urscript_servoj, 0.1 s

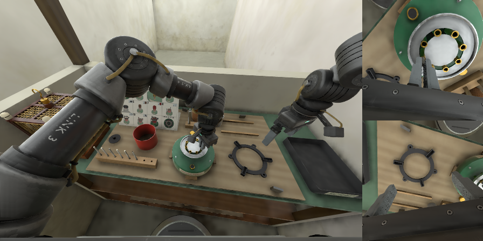R joints 137 53 -124 130 -77 23 141, 399 -360 293, 1 0 -100, -34 94 0, 110. L joints 109 -19 -118 84 -57 21 134, 454 -102 150, 0 0 -100, 87 48 0, 6. Torso joints 753. Base. Head 0 45. Camera 131 0 651, 71 0 -71, 0 -100 0
servoj([2.3912, 0.9325, -2.1621, 2.2759, -1.3500, 0.4056, 2.4671]) # right
rq_move(0) # right
servoj([1.9005, -0.3276, -2.0660, 1.4716, -0.9928, 0.3677, 2.3346]) # left
rq_move(242) # left
set_torso([0.753])
set_base([0.000, 0.000, 0.0000])
set_head([-0.0020, 0.7886])

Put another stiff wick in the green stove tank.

servoj([2.3910, 0.9314, -2.1624, 2.2721, -1.3506, 0.4072, 2.4641]) # right
servoj([1.8621, -0.3280, -2.0671, 1.4555, -1.0068, 0.3424, 2.3160]) # left
rq_move(255) # left
set_base([0.000, 0.000, -0.0003])
